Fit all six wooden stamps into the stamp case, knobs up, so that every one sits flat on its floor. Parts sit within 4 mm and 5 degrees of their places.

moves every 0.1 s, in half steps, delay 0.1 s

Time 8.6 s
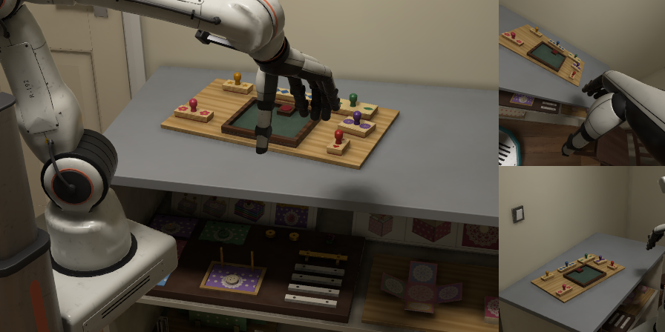C530 R512682593501600500556499583136t521485675i530648677m506649678r482650673l460647646e396602569

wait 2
Ri501500500m501500500r500485502l500497502
Ri503500500m502500500r501441491l502469509
Rm503500500r502416458l509424494
Ri503501500r503429424l511413455
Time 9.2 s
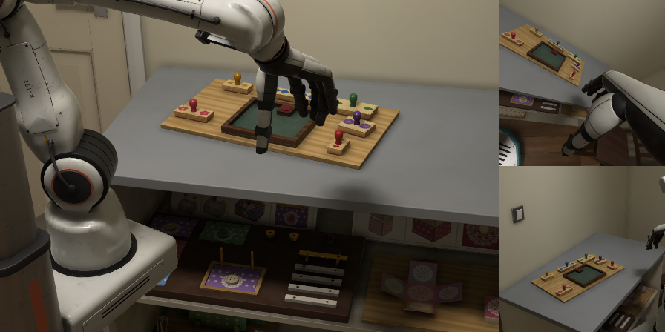C530 R512682593501600500556499583136t521485675i532648677m508649678r483590662l464610655e396602569

Rr501467433l506445432
Rr501494464l502484451
Rl501501481
Ri500499500r501500498l501501494
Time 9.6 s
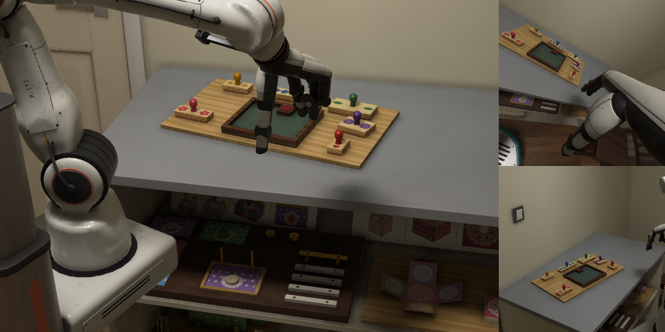C530 R512682593501600500556499583136t521484675i534648677m509649678r485557595l469554590e396602569

R509500518t500506502i500494501m500494500l501501495
R520500545t500511502i500489501m500488500l500501496
R532500572t500511501i500493499m500488500
R539498590t500511500i500496498m500488500
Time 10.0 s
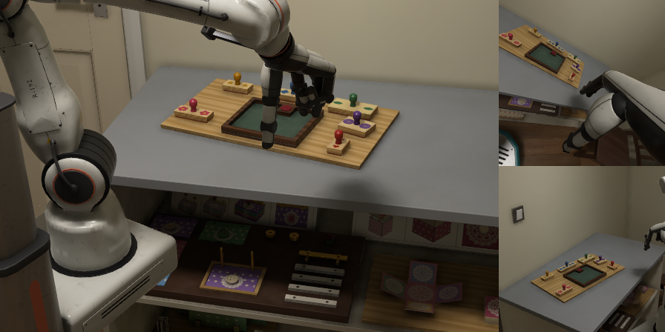C530 R516682601500600500556500583121t522494677i534635679m509638678r486557594l470555585e400601566

R546498600t500509499i500495498m500488500
R546500605t500511500i500489500m500488500
R546502605t500512500i500488500m500488500
R545504602t500512500i500487500m500488500
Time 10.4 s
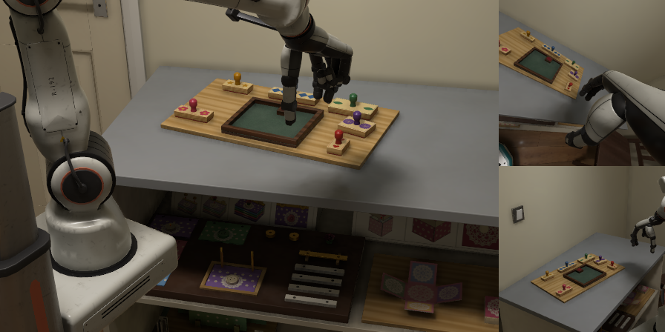C530 R526682623499600498556502583096t522507677i533625678m509624678r486557594l469555585e415599566

R545504602t500511500i500488500m500488500
R545508602t500510500i500488500m500488500
R545510602t500510500i500488500m500488500
R545514602t500510500i500488500m500488500
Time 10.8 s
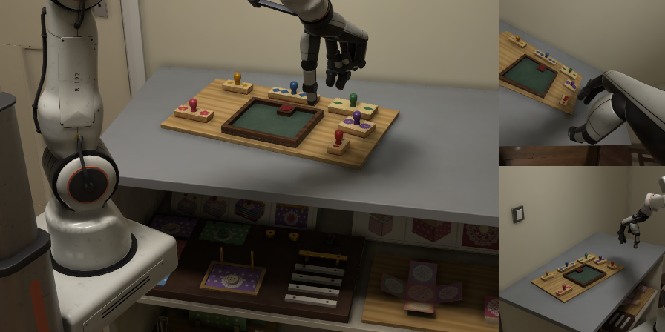C530 R538685648499600498556502583064t522522677i533608678m509606678r486557594l469555585e431600573

R545518602t500509500i500488500m500489500
R543524602t500510500i500495500m500495500
R543530597t500510500i500495500m500496500
R541538595t500503499m500497499r500500499l501500499
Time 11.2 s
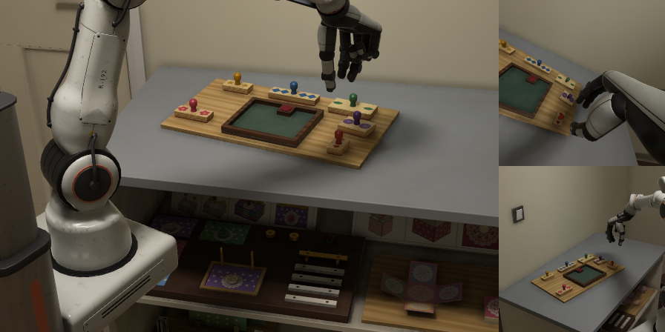C530 R547690666499600498556502583045t522532677i533600678m509599678r486557594l469555585e446605585

R539548590t501513497i499490498m500490497r500500496l501501497
R537560583t499500500i500499500m501500500r500501500l501500500
R532570568t500510498i500496499m500497499r500501499l500500499
R521578550t499496502i501504501m500505502r500500502l500500502
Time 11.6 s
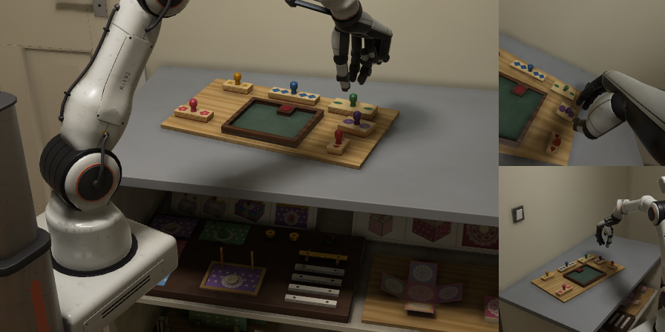C530 R555703684499600498556502583034t521539676i533595678m509594677r486557593l470556584e459614597

R513572530l500500501
R506562515
R502538505503500499500t500498500
hold
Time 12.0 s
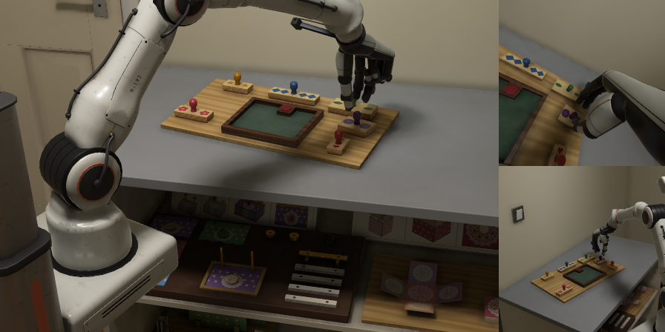C530 R557716689499600499556501583039t521536677i534597678m509597678r486557594l470556585e463619601

hold
hold
R499500497
hold
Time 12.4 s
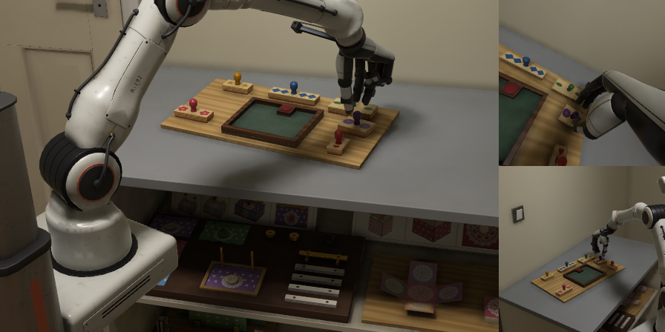C530 R557716689500600500556500583039t521536676i534597678m509597678r486557594l470556585e463619601

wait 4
R497496497
hold
R498496499
hold
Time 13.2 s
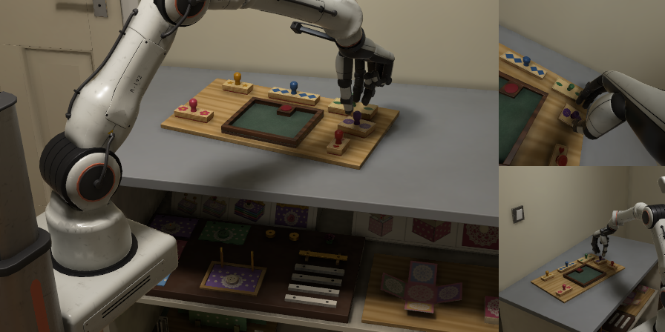C530 R557716688500600500556500583039t521536676i534597678m509597678r486557594l470556585e463619601

hold
R501516496t500503500i500497500m500496500
R503532497t500509500i500491500m500491500
R501538496t500512500i500488500m500488500
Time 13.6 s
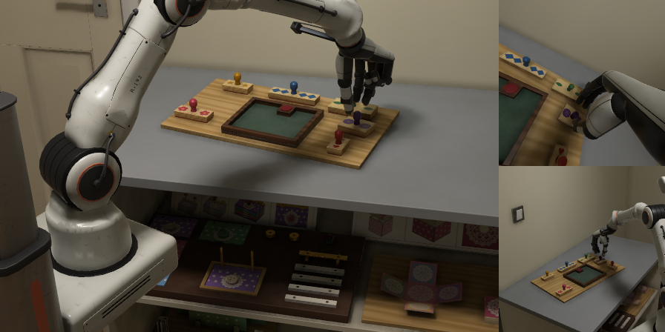C530 R557718688500600500556500583036t521537676i534595678m509595678r486557594l470556585e464620601

R501530498t500502500i500499500m500499500
R499518497t501509498i499496499m500495498r500500498l501500498
Rt500502500i500497500m500499500r500500501l501500500
R498500499m501500500r500500501
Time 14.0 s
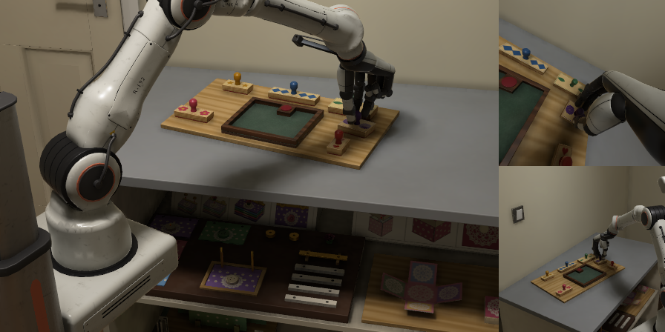C530 R558724688500600500556501583019t521547676i533588678m509587677r486557593l470556584e465621602

Rt500498501i500500501m500501500r500500501l500500501
Rt501508498i499496499m500495498r500500498l500500498
Rt502517495i498492497m499490497r500500496l500500496
Rt501509500i497496500m498495501r500500501l500500501
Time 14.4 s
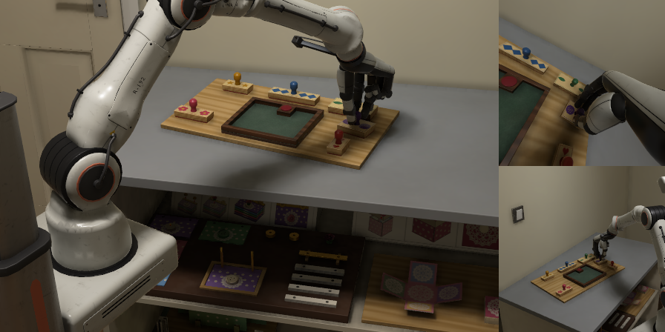C530 R558724688500600500556500583012t522551676i533583678m509585677r486557593l470556584e465621602

Rt502515496i497490496m498490495r500500502l500500502
Rt501518495
Rt502521492i498490496
Rm500492497
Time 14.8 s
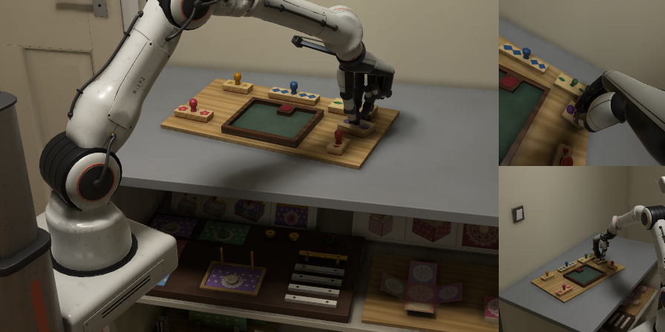C530 R558724688500600500556500583008t522553676i531582677m507583676r486557594l469555585e465621602

Rm500492497
hold
hold
hold
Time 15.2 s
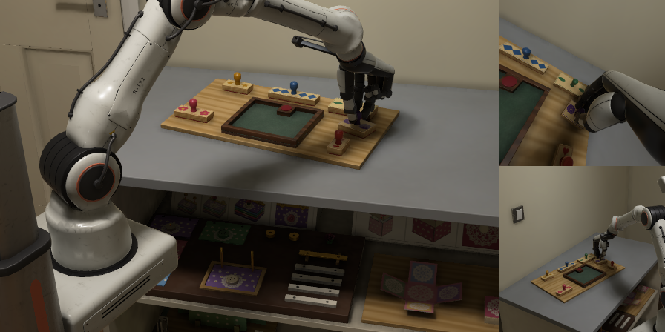C530 R558724688500600500556500583008t522554676i531583678m506584677r486557594l469556585e465621602

hold
R489474502500498500500
R473454510500496500500
R443452523501492498500
R419470533500490500500
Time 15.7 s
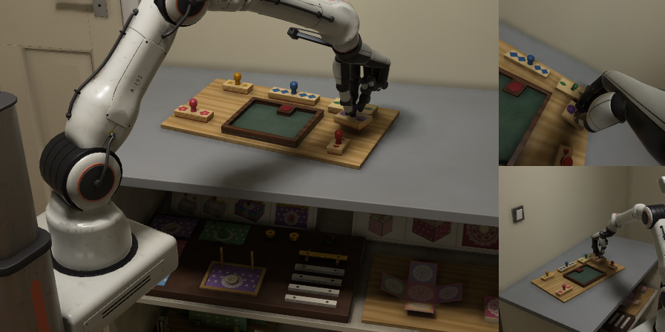C530 R552718691500600500553500585008t522554676i530583678m506584677r486557594l469556585e461617601

R405482541500488500500
R403492541500488500500
R403498541499488502500
R401498542501486503500
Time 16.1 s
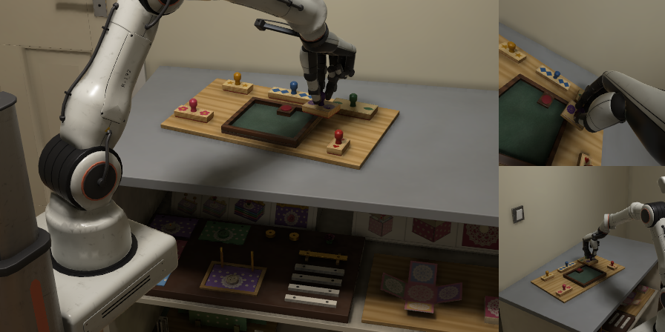C530 R529716702500600500544500590008t522554676i530583678m506584677r486557594l469556585e452613601

R401498542501486503500
R406498540499488502500
R411498537499488502500
R423498533502490501500
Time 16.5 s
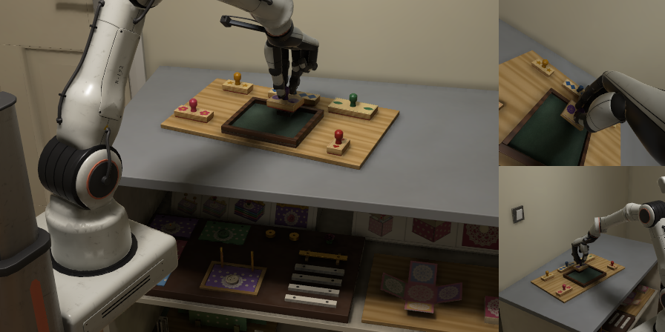C530 R511716710500600500537500593008t522554676i530583678m506584677r486557594l469556585e445610602

R444502521502492501500
R464506513
R483506507501498503500
R493502502
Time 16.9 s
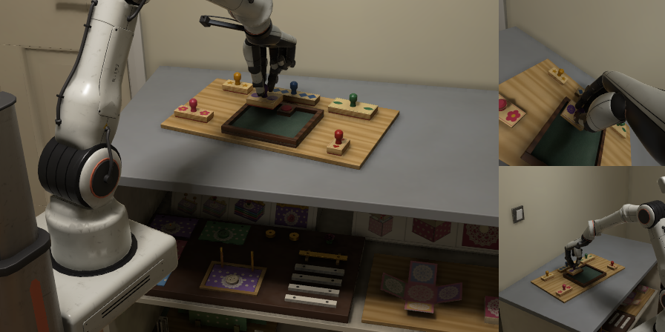C530 R502717714500600500533500594008t522554676i530583678m506584677r486557594l469556585e442610603

hold
R499498497
hold
hold
hold
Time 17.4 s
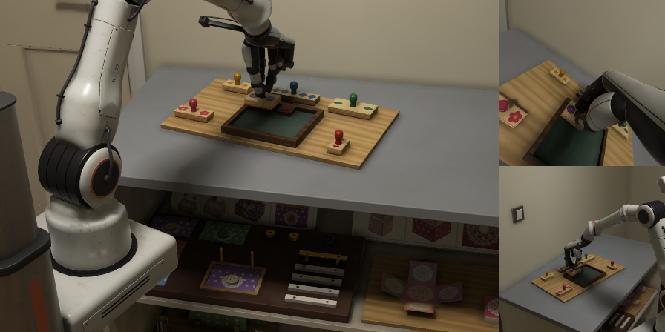C530 R502717714500600501533500594008t522554676i530583678m506584677r486557594l469556585e442610603

hold
hold
R501498498
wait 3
R501500498500498500500
R503504499501496498500
R503508499503496499500
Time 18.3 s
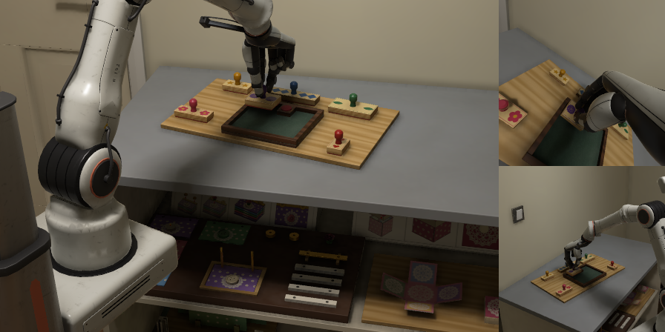C530 R502718714500600501532499595008t522554676i530583678m506584677r486557594l469556585e443610603

R501510498
R499510497
R499508497
R500508500
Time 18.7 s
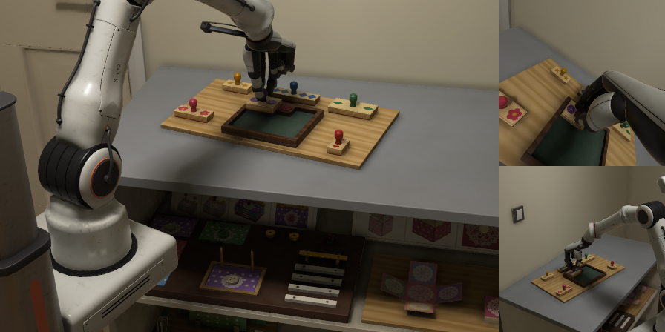C530 R502720714500600501531499595008t522554676i530583678m506584677r486557594l469556585e443611604

R502508501
R500506500
R500504500
hold
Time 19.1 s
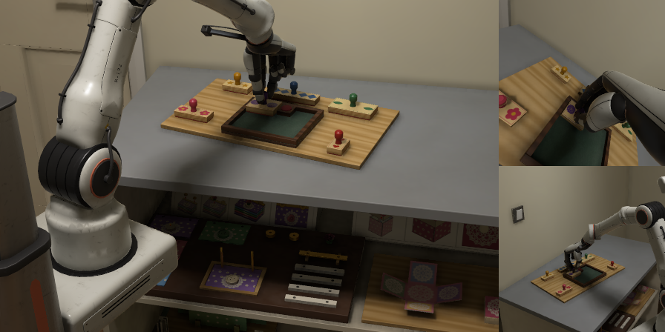C530 R502722714500600502531498595008t522554676i530583678m506584677r486557594l469556585e444611605

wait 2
Rt501511496i499494498m500495498
Rt500501500i500499500m500499500
Rt500499500i500501500m500501500
Rt500499500i500502500m500502500
R499500497t500499500i500502500m500502500
Rt500498500i500503500m500503500
Rt500497500i499503500m500503500
hold
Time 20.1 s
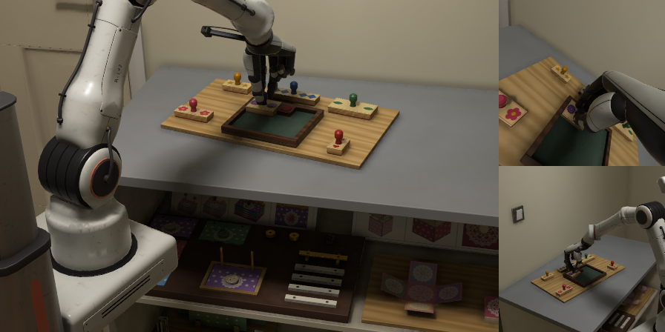C530 R502723714500600502531498595016t522550676i530587678m506588677r486557594l469556585e444611605

Rt500496500i501500500m501501500
Rt500496500i503500500m502499500
hold
Rt500498500i502501500m502500500
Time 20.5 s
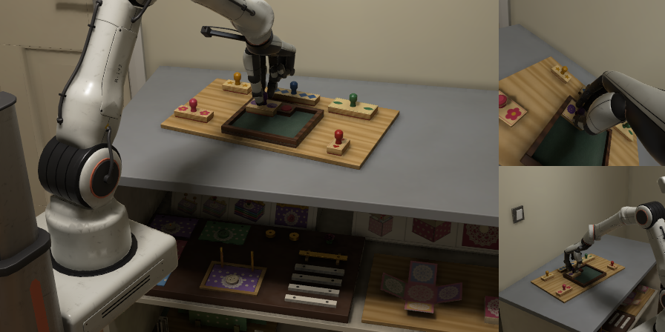C530 R502723714500600502531498595021t521546676i532588678m507589677r486557594l469556585e444611605

hold
hold
R506472502t500494500i500506500m500505500
R517450512500504500500t500491500i500508500m500508500
R544456538500512500500
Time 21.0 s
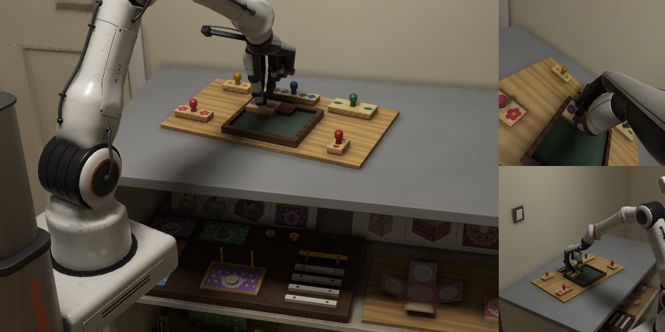C530 R503719715500600502531498595028t521542676i533591678m509591677r486557594l469556585e444611604

R563484562497518501500
R571500569497520501500
R566500561499518497500
R550502545501514496500
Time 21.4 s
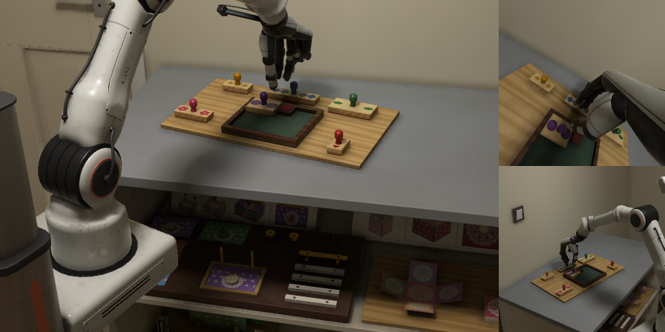C530 R516716727499600500543501590039t521536676i533597678m509597677r486557594l469556585e452621616

R532506530503510497500
R516506516
hold
R499498497501500498500
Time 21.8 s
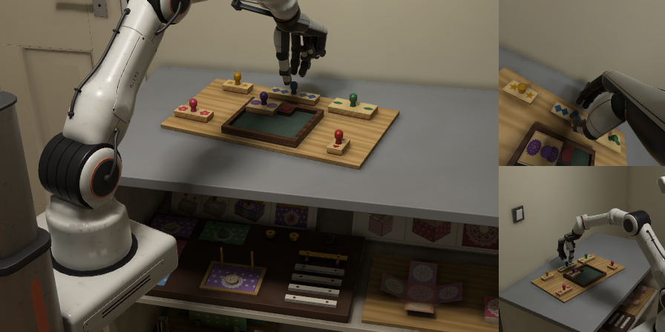C530 R523717733499600500548500588039t521536676i533597678m509597677r486557594l469556585e454625620

hold
hold
hold
R499514497t500505500i500495500m500495500
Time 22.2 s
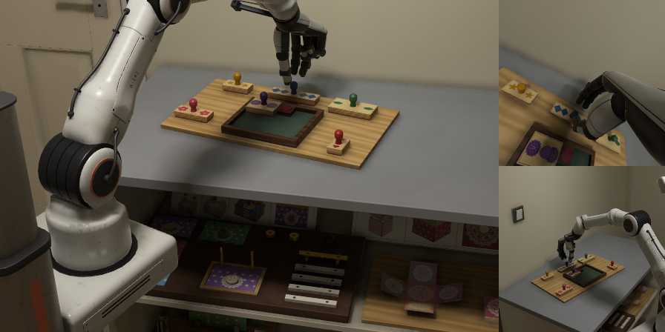C530 R523717733500600500548500588039t521536676i533597678m509597677r486557594l469556585e454625619

R499530497t500511500i500489500m500490500
R499536497t500511500i500488500m500489500
R499524497t500501500i500499500m500499500
R499514497t501508498i500496499m500497499r500501497l501500498
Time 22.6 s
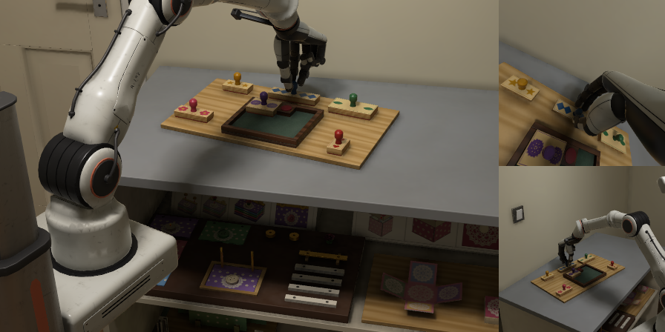C530 R522724733500600500548500588019t521546676i533586678m509587677r486557594l469556585e454627621

Rt500502500i500498500m500497500r499500500l501500500
R501500498t500502501m500496501r500500501
Rt499500501m500501501l500500501
Rt500504499i500497499m500499499r500500499l500500499
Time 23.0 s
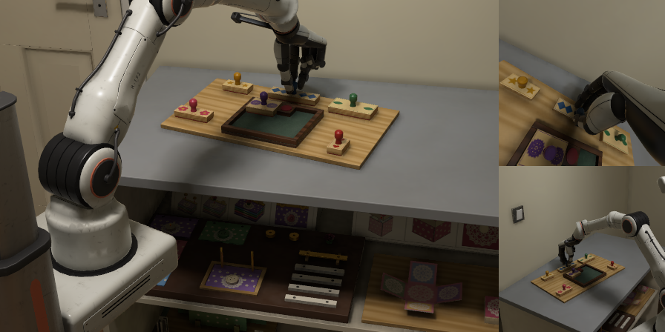C530 R522724733500600500548500588016t521548677i533584678m509586678r486557594l470555585e455627621

Rt501513496i499494498m500495497r500500496l501500496
Rt500510499i498502500m498495500
R499498497t501515496i497490496m498490495
Rt501517495i497490496
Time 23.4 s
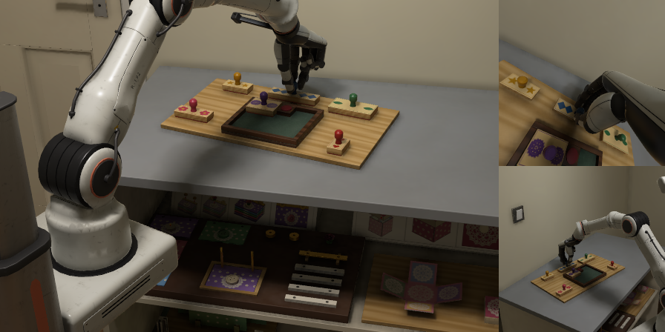C530 R522725733500600500548500588010t521553676i532585678m507584678r486557590l470556581e455627621

Rt502519494i497490497
Ri497490497m500493497
hold
Rt502518494
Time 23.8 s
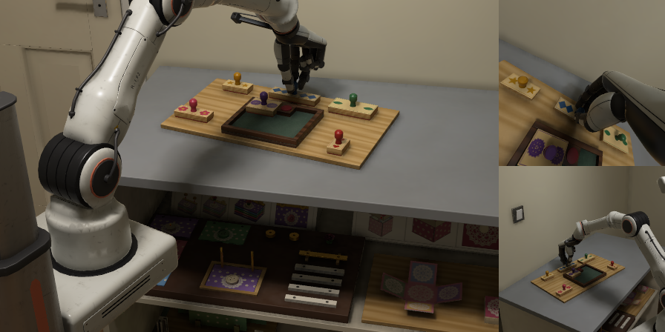C530 R522725733500600500548500588009t521554676i530585678m506584677r486557590l470556581e455627621

Ri499491497
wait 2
R498470493
R496440486
R489418464
R480424440500498500500
